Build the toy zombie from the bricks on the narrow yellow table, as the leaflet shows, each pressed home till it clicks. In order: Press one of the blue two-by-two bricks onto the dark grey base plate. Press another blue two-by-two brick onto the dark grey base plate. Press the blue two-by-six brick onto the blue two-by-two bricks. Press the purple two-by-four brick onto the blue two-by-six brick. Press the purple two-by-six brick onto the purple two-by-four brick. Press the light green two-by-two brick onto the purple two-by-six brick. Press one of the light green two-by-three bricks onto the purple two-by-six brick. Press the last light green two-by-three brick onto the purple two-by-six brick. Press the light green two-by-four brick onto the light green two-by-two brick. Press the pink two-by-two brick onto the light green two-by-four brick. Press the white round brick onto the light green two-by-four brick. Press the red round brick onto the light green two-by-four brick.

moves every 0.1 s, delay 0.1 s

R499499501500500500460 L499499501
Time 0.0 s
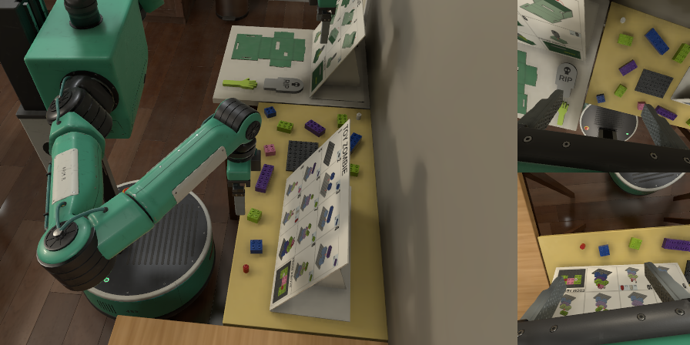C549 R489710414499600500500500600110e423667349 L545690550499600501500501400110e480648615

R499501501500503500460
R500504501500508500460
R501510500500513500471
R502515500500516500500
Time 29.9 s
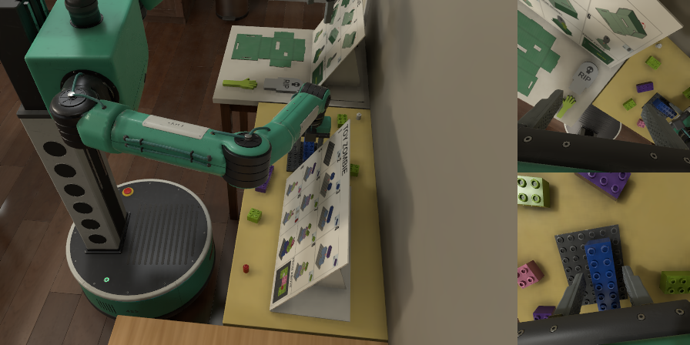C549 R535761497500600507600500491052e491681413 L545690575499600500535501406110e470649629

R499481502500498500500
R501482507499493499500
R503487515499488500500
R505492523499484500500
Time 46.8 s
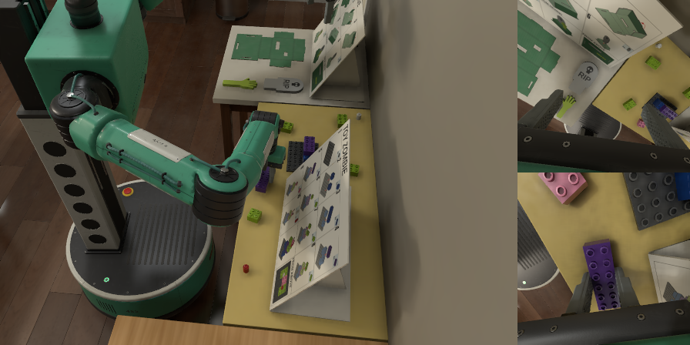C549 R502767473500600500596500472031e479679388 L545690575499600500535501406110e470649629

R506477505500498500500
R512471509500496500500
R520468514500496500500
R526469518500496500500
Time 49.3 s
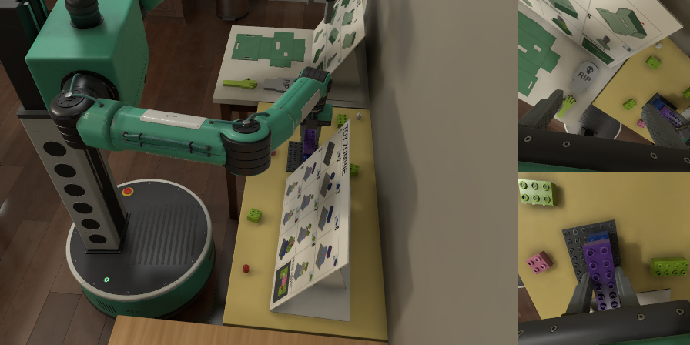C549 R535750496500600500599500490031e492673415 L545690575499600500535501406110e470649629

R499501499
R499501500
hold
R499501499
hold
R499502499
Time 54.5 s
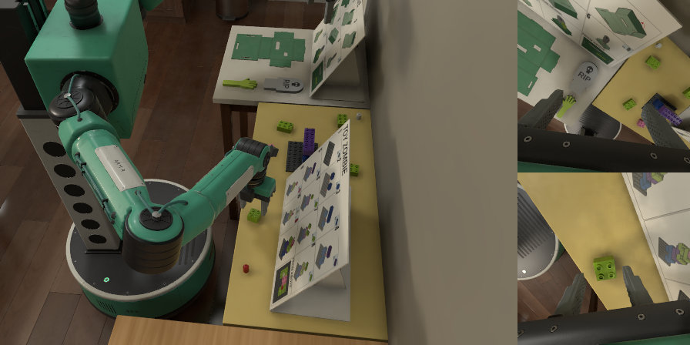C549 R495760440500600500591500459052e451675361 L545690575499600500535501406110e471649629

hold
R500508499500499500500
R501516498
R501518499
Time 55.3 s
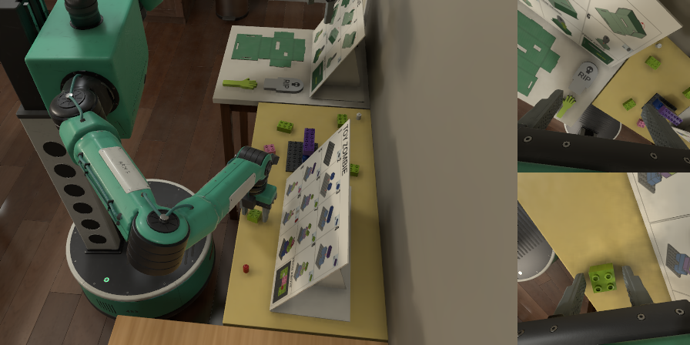C549 R495767439500600500592500460052e453679362 L545690575499600500535501406110e471649629

hold
R499499500500500500460
R499499500500500500460
R499499500500500500460
R499499500500500500469
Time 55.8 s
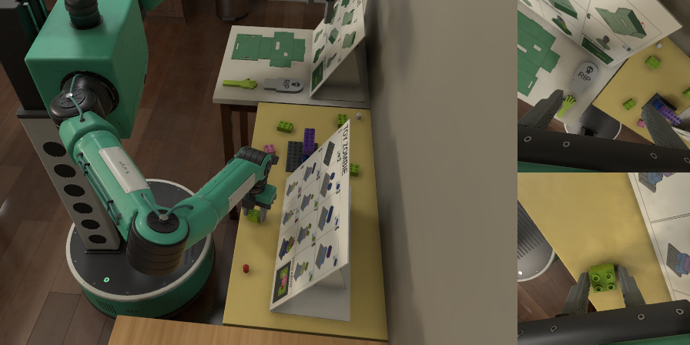C549 R495767439500600500592500460031e453679362 L545690575499600500535501406110e471649629

R500498500
R501492502
R502485505500499500500
R507477512500497500500
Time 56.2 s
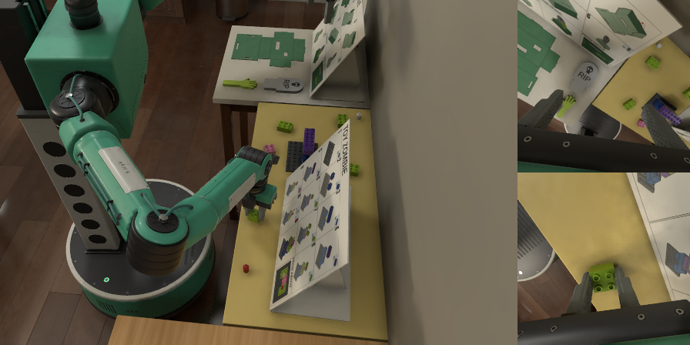C549 R495766439500600500592500460031e453678362 L545690575499600500535501406110e471649629

R513472520500496500500
R519471528500495500500e527484522
R523472534499494500500
R526473538499494500500
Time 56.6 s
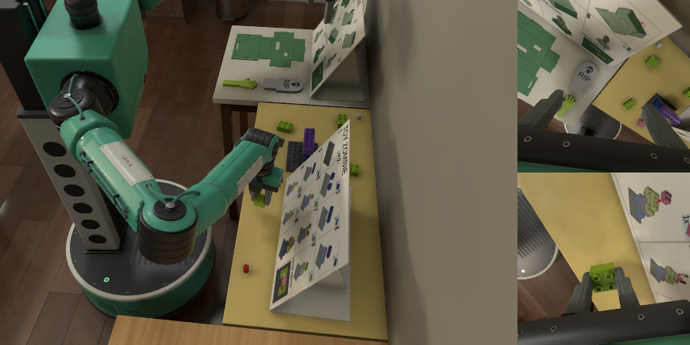C549 R501756447500600500594500465031e459674367 L545690575499600500535501406110e471649629

R526476539500495499500
R527479539501495499500
R528483540501495500500
R528487541500495500500e530494542
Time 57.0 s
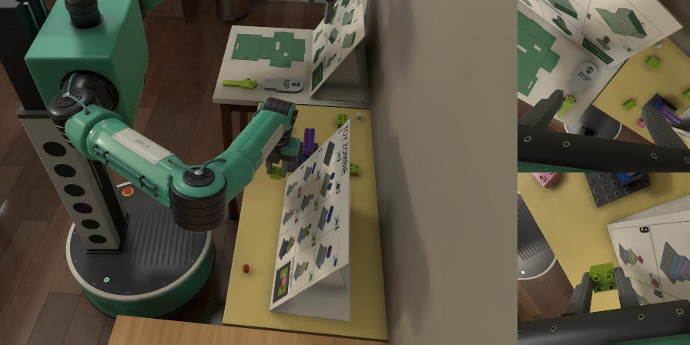C549 R512746463500600500596500473031e472669380 L545690575499600500535501406110e471649629

R529490541500494499500e528494544
R529492542500494499500
R529495541500495499500
R526498538500495499500
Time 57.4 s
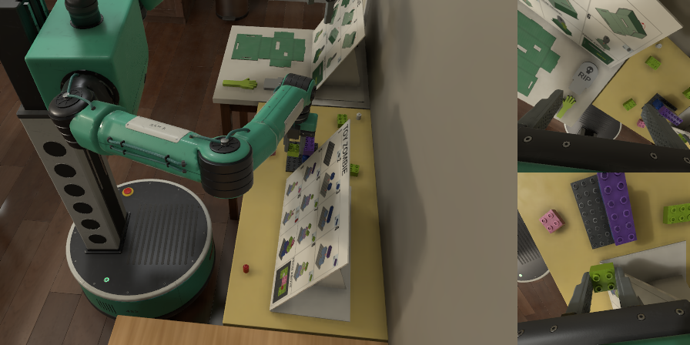C549 R524742481499600500598501481031e484666398 L545690575499600500535501406110e470649629

R523499533500494499500
R517501525500495499500
R511502516501496499500
R505503507
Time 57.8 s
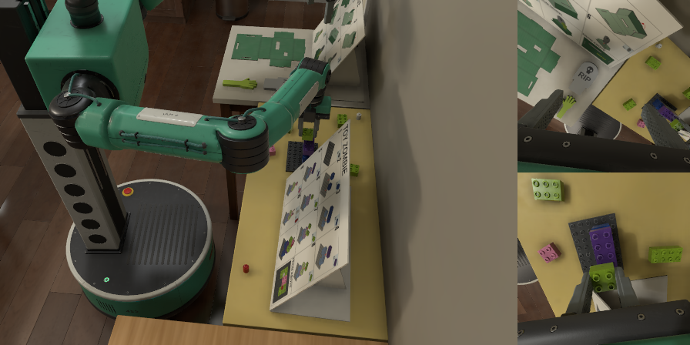C549 R534742495500600499599500488031e491668414 L545690576499600500535501406110e470649629

R501503501
R499503499
hold
R499500499
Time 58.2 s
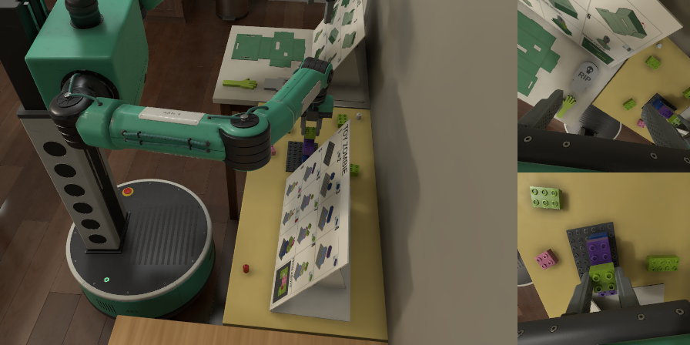C549 R536743497500600500600500490031e492669415 L545690575499600500535501406110e470649629

hold
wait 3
R499499498
hold
R499499498
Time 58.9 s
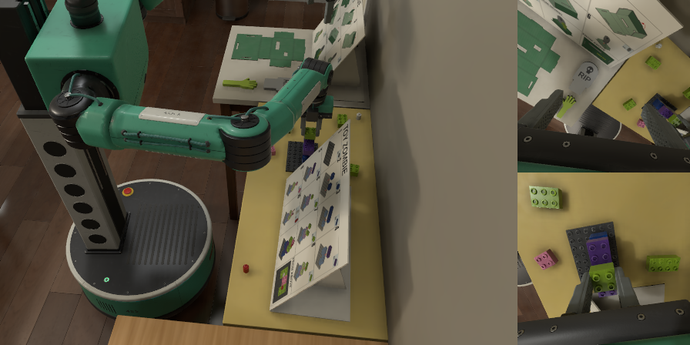C549 R536744497500600500600500490031e492670415 L545690576499600500535501406110e470649629

hold
hold
R499501499500501500500
R498504499501501501500
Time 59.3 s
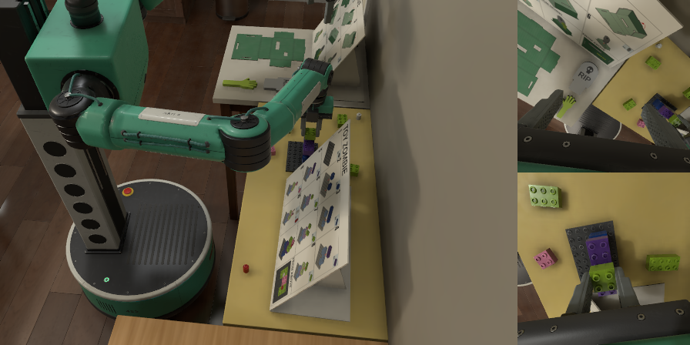C549 R536744497500600500599500490031e491670415 L545690575499600500535501406110e470649629

R498504499
R499503499
R500502499
hold
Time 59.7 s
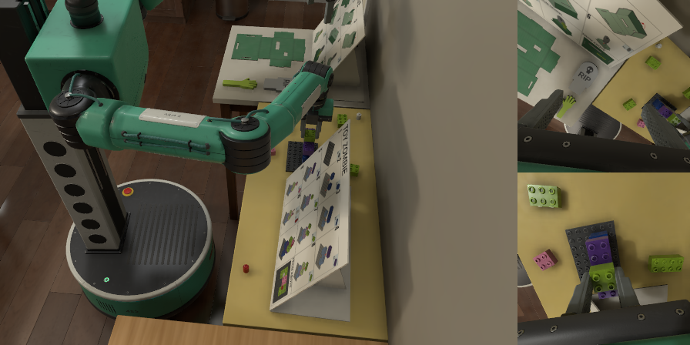C549 R535746496499600501599501489031e491671415 L545690575499600500535501406110e470649629

R499500500
R498501500
hold
R498501499
R499502499
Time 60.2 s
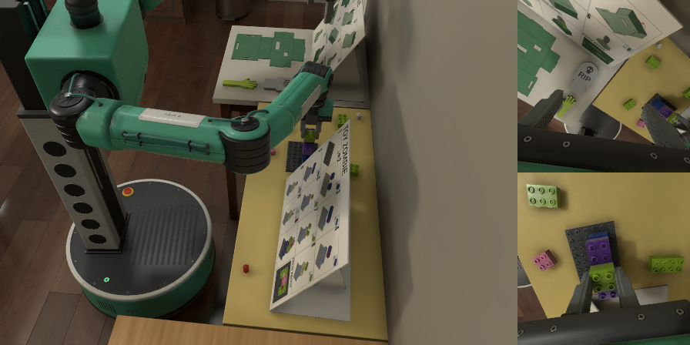C549 R535746497499600501599501489031e492671415 L545690575499600500535501406110e470649629

R499503499
R499505499
R499508499
R499509499
R499509499
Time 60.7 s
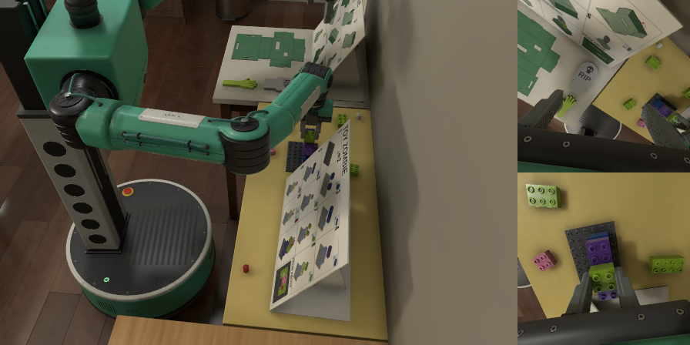C549 R535747497500600501599501489031e492672415 L544690575499600500535501406110e470649629

hold
R499508499
R499503499
R499499499
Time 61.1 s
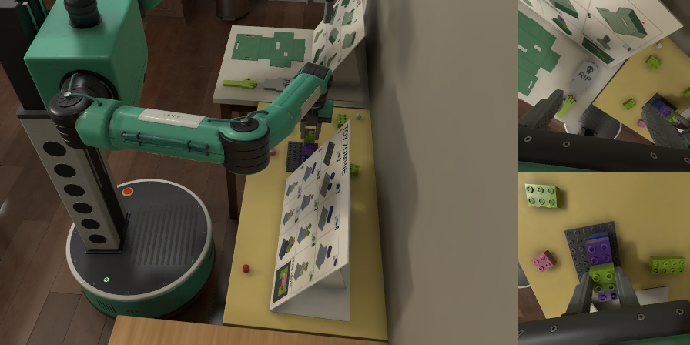C549 R535747497500600501599501489031e492672415 L544690575499600500535501406110e471649629

R499498499
hold
hold
hold
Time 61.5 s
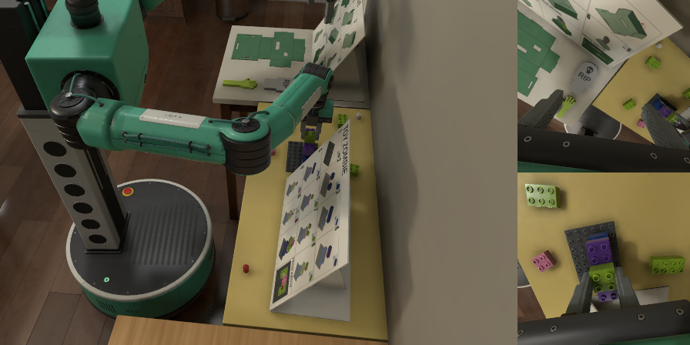C549 R535747496499600501599501489031e492672415 L545690575499600500535501406110e470649629

hold
R499499499500500500520 L498500498500500500460
L496505495500497500460
R499497500 L494512490500493499470
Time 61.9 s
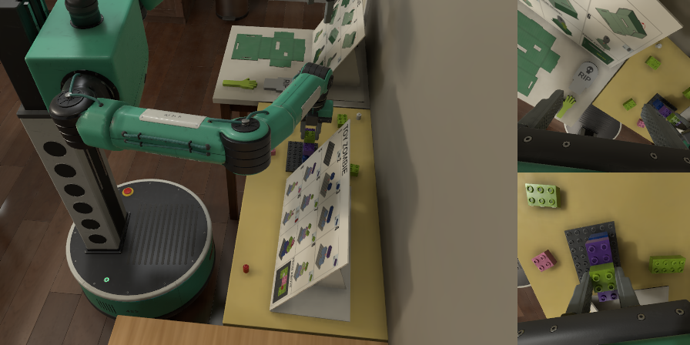C549 R535747496499600501599501489031e492672415 L544690575499600500535501406098e470649629

R499489500 L491522484500490499500
R498481499 L488529479500488500500
R492477496 L486535475500487500500
R484477493 L485538473500487500500
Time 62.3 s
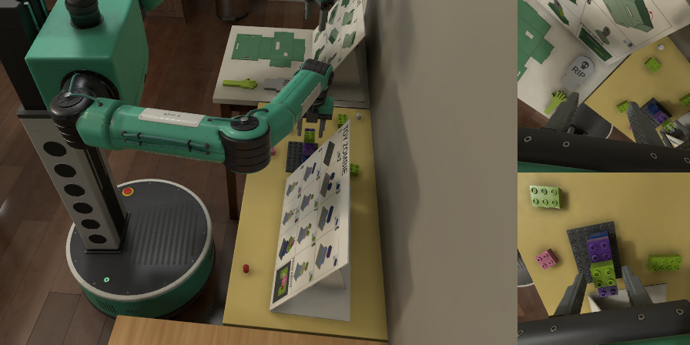C549 R535743496499600501599501489051e491670414 L541699570499600500547501412068e471652630

R474475488 L484539472500488500500e509511493
R465472485e488481476 L484539471500488500500e510510491
R460471482 L484539471500487500500e511512490
R459471482 L484540472499487500500e512515489
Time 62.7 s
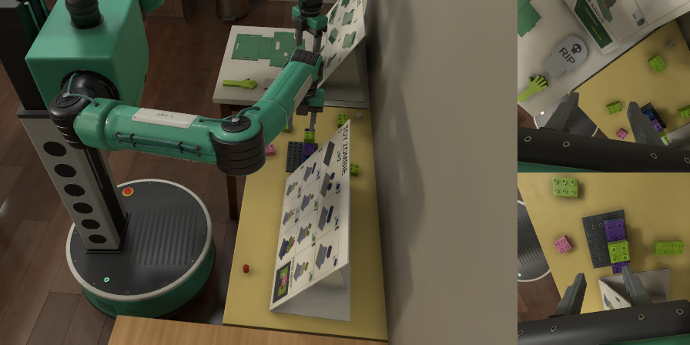C549 R526732492500600501599500489051e487663407 L535715558500600501562501422068e474656628

R459473482 L484540472499487500500
R459473482 L485539473500487500500
R458473482 L485539472500488500500
R458473482 L484539472500488500500
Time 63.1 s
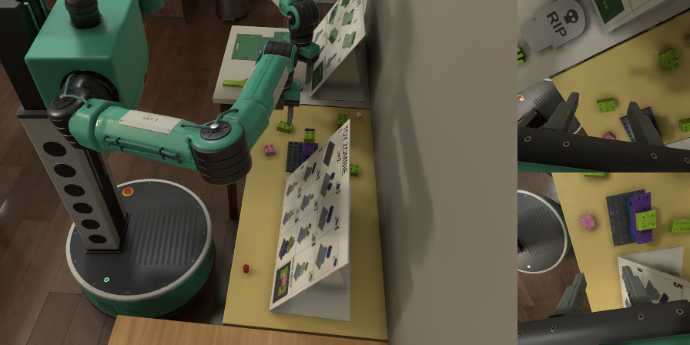C549 R509721484500600501599500489051e480656395 L529732547499600500576501435068e479662623

R458474482e480486478 L484540473499487500500
R459474483e479485479 L485538474499487499500
R461475484 L486534476500488499500
R464477485500500501500 L488529479500488500500
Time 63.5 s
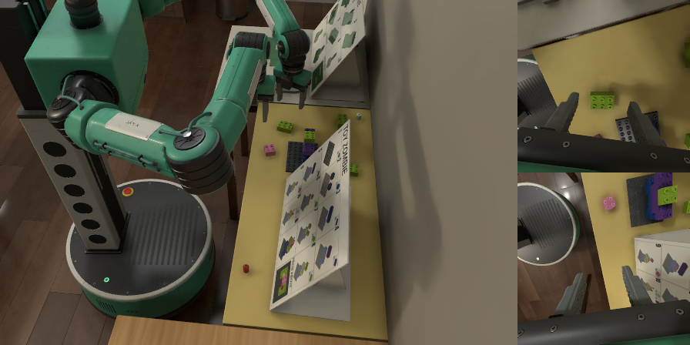C549 R493710477500600501599500489051e471650385 L523749535500600500587500450068e484669616

R472482489 L492520486500489500500e507509487
R481488492 L495512492499491500500e504505492
R490493497 L497505496
L498502499
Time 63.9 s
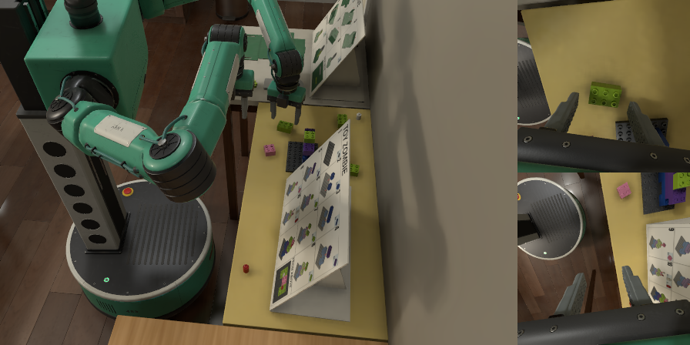C549 R481702471500600501599500489051e465647379 L519759528500600500593500464068e488673610

L499499501500500499500
L499499501
hold
hold
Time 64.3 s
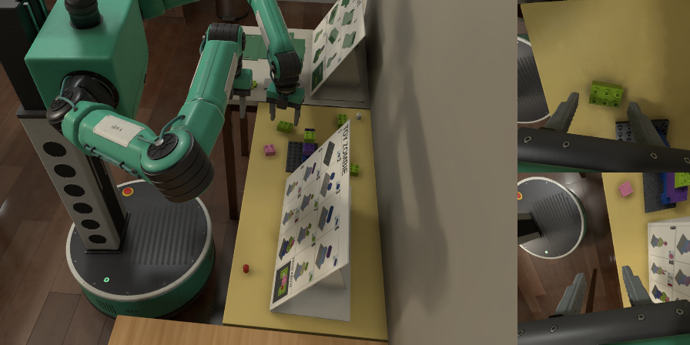C549 R481702471500600501599501489051e464647379 L519759528500600500594500466068e488673610

hold
L500499501
R498499501 L500499502
hold
R499499501
hold
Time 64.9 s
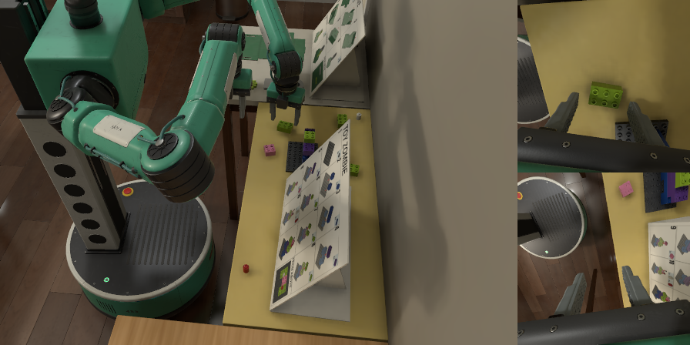C549 R480702471499600501599501489051e464647379 L519759529500600500594500466068e488673610

hold
L501508500
L502516500500501501500
L501518500
L499514500500500500500
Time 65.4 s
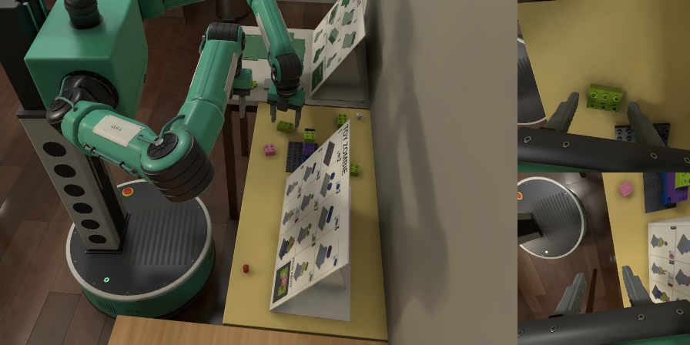C549 R480702471499600501599501489051e464647379 L520763528500600500594500465068e488675610

hold
L499501501
hold
hold
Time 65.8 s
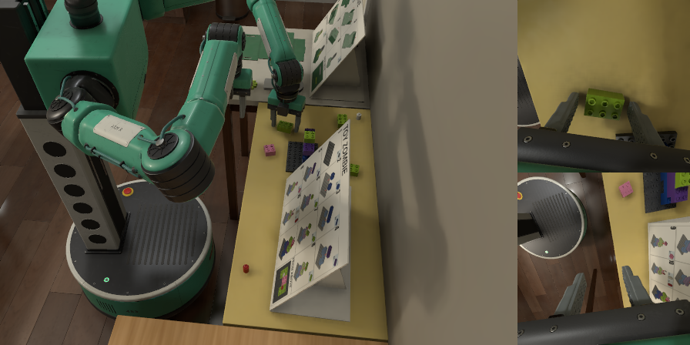C549 R480702471499600501599501489051e464647379 L520766529500600500594500465068e488678609

L499500500500500500460
L499500500500500500460
L499499500500500500460
L499499500500500500490
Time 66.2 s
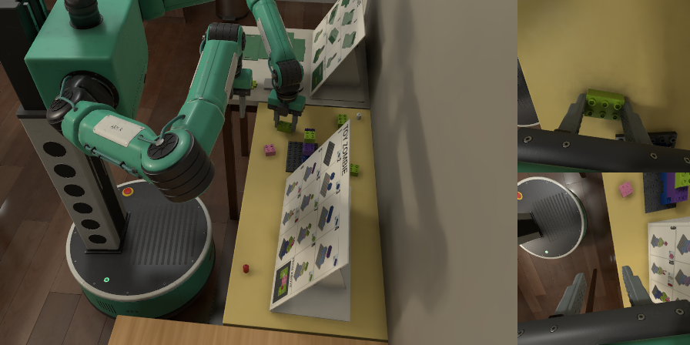C549 R480702471499600501599501489051e464647379 L520767528500600500594500465047e488678609

L499498500500500500490
L499492500500500500490
L499484500
L501473498500497500500
L503465494500494500500
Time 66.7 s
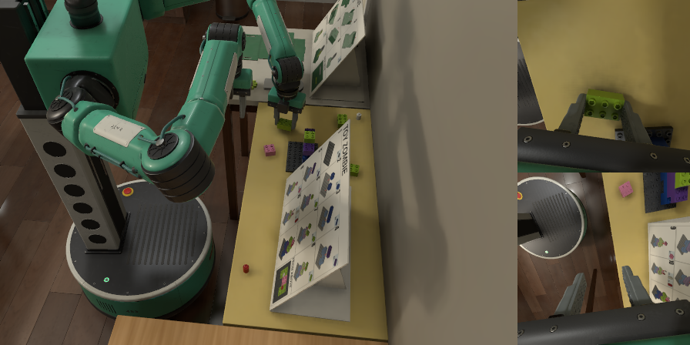C549 R480702471499600501599501489051e464647379 L520762528500600500594500465047e488676609

L507461485500493500500
L511461476500492500500e507482478
L516467468500492500500e510484468
L519474463500493500500
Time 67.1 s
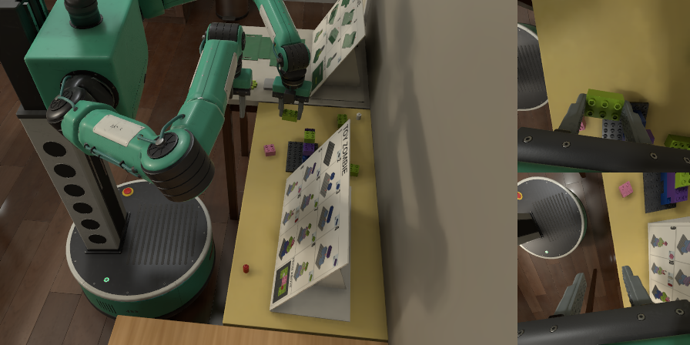C549 R480702471499600501599501489051e464647379 L524747521500600500597501476047e489669605

L519481464500493500500
L517485467500493499500
L512491475500493499500
L508495483499495499500
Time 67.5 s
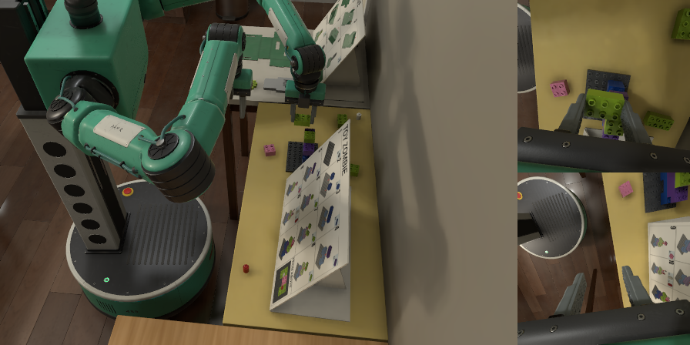C549 R481702471499600501599501489051e464647379 L532740506499600501599501486047e493666590

L504500493
L501502499500499500500
L499503501
hold
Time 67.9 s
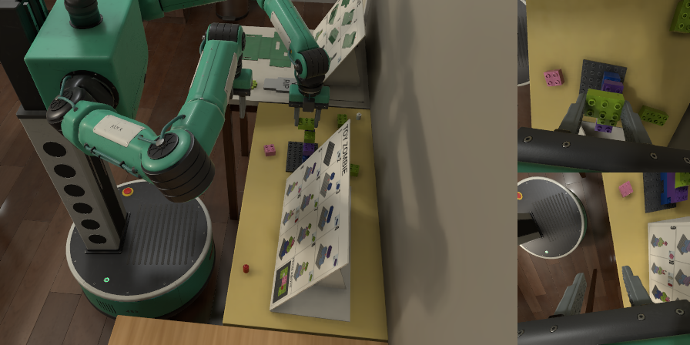C549 R480702471499600501599501489051e464647379 L534740503499600500599501490047e494666585

L499500501
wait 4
L498499501
hold
hold
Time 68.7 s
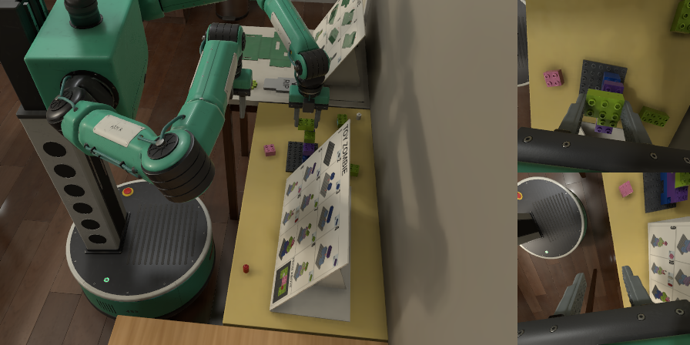C549 R480702471499600501599501489051e464647379 L534740503499600500599501490047e494666585

hold
L502502502
L504505503500501500500
L503506503
L501505502
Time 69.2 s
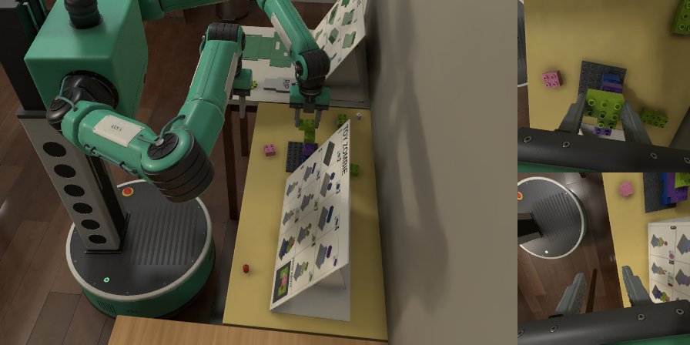C549 R480702471499600501599501489051e464647379 L535741504499600501599501489047e494667585

L499505500
L499506500
L499505500
L500503500
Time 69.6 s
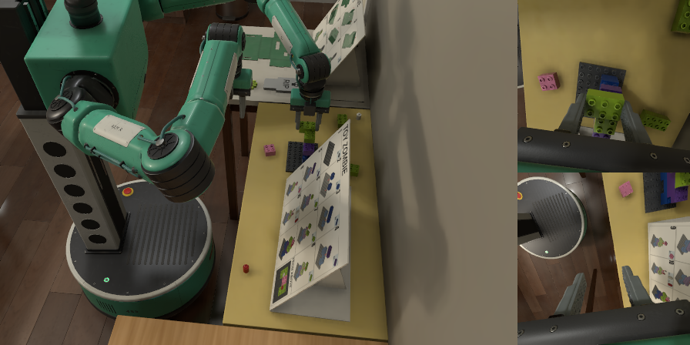C549 R480702471499600501599501489051e464647379 L535744504499600501599501489047e495669585

L499500501
L498500501
hold
L498500500
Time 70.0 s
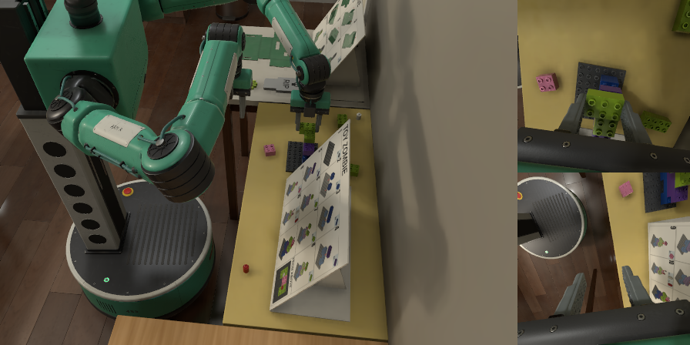C549 R480702471499600501599501489051e464647379 L535745504500600501599501489047e495669585

L498501500
L499503500
L499505501
L499507501
L499509501
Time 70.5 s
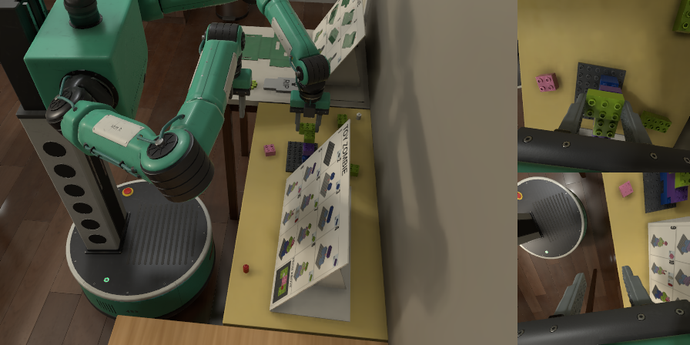C549 R480701471500600501599501489051e464647379 L535745504500600500599500489047e495669585

L499509501
hold
hold
R500500501 L499503501
L499499501
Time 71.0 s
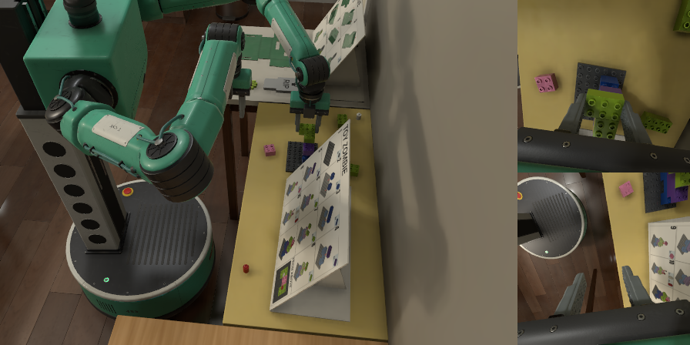C549 R480702471500600501599501489051e464647379 L535746504500600500599500489047e495670584

L499498501
hold
hold
hold
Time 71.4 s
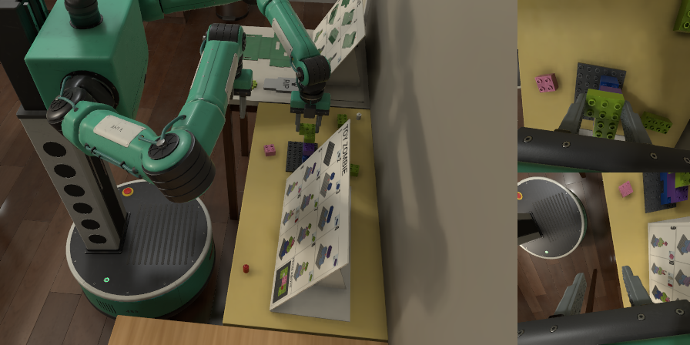C549 R481702471499600501599501489051e464647379 L535746504499600501599501489047e495670585

L499498500500500500521
hold
hold
hold
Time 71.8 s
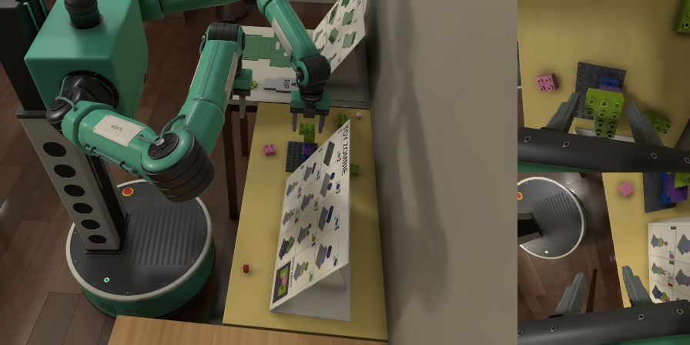C549 R480702471499600501599501489051e464647379 L535746504499600501599501489067e495670584

L499498501
L499490501
L498481503
L498478512500502499500
L497482524500504499500
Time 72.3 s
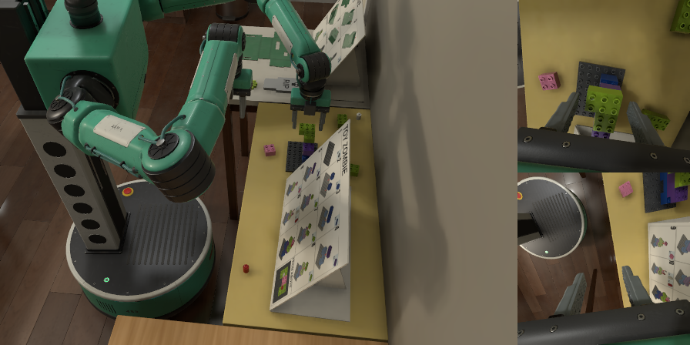C549 R480702471499600501599501489051e464647379 L535742504499600501599501489068e495668585

L496485539500505500500e491490533
L495487549500506500500e487490542
L495488555500506500500
L494489555500506500500
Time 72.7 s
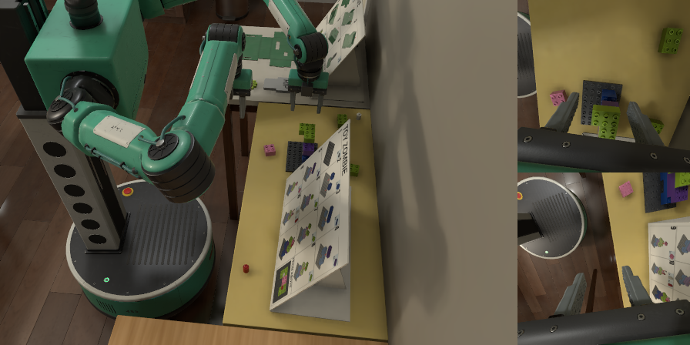C549 R480702471499600501599501489051e464647379 L534735518500600501598500482068e491663599

L494491555500506501500
L495491555500506501500
L495491555500506500500
L494491555500506500500e475498538
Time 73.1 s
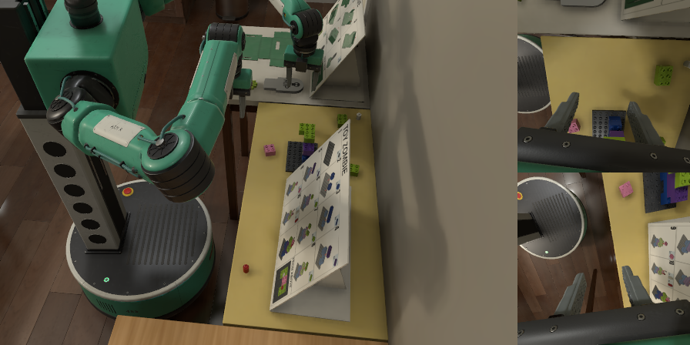C549 R480702471499600501599501489051e464647379 L532732541500600500596500473068e482662618

L494491555500506500500e474497535
L495491555501506500500
L495491555501506500500
L495491555500506500500
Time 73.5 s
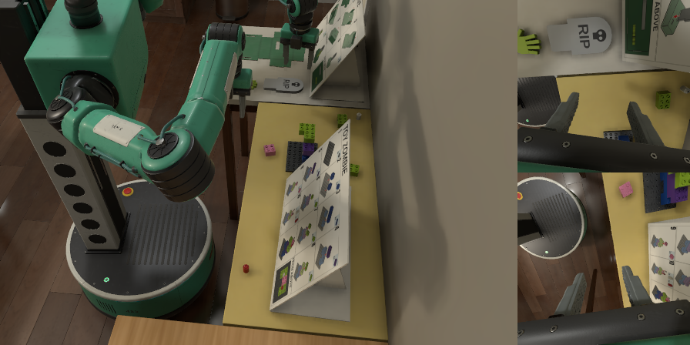C549 R480702472499600501599501489051e464647379 L530728564500600500594500465068e470661635

L494491555500506500500
L494491554500506500500
L494491554501506500500e472502522
L494491553501506500500e472501520
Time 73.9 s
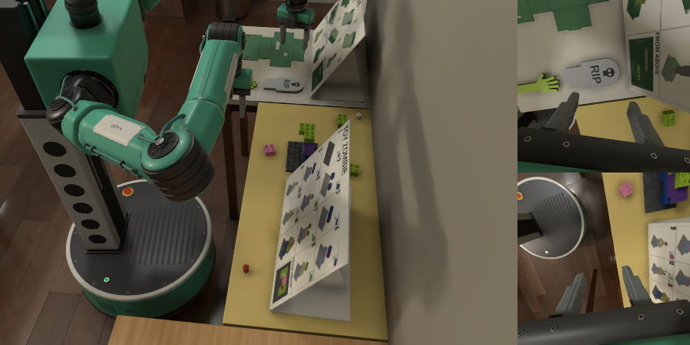C549 R480702472499600501599501489051e464647379 L528725587500600499590500456068e457664648

L495491550501506500500e475503517
L495492545500506500500e480504513
L496494535500505500500
L497496524501504500500
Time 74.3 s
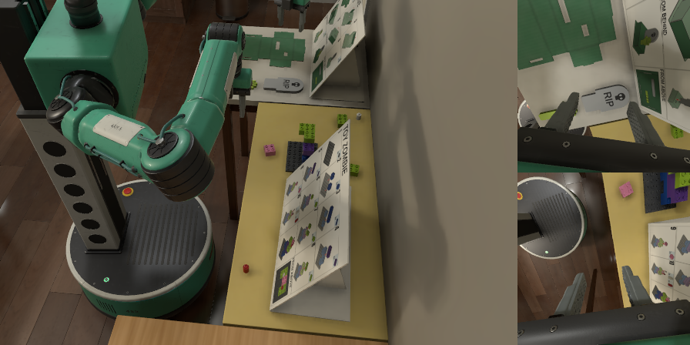C549 R480702472499600501599501489051e464647379 L526721608500600499586500448068e445665656

L498497512501503500500
L499498503
hold
hold
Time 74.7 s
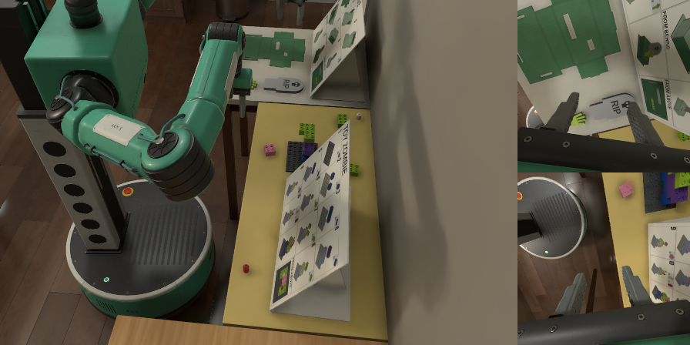C549 R480702472499600501599501489051e464647379 L525721615500600500583500445068e442665657

hold
hold
L499498498
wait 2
L499499499
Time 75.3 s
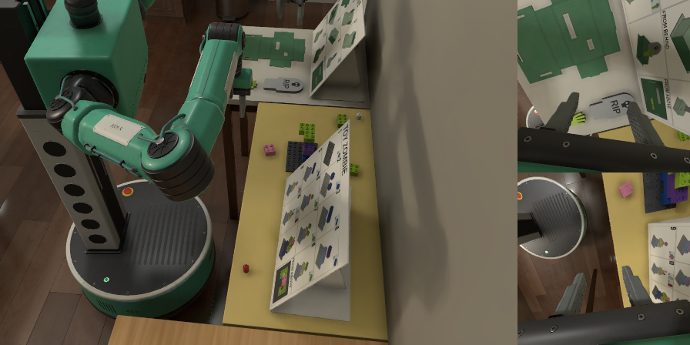C549 R480702472499600501599501489051e464647379 L525720615500600500583500445068e442665657

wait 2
B500500497
B500500487
B500500472
B500500458
